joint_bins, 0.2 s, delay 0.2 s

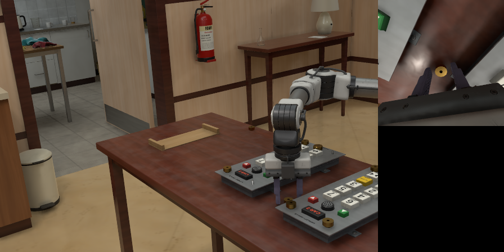R joints 43 96 -90 93 -84 90 -12, 782 31 15, -1 0 -100, -88 48 1, 43. Torso joints 572. Base. Camera 1336 1007 585, -28 -91 -30, -95 32 -8

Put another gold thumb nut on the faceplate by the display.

128 128 128 128 128 128 128 41 128 128 128 128
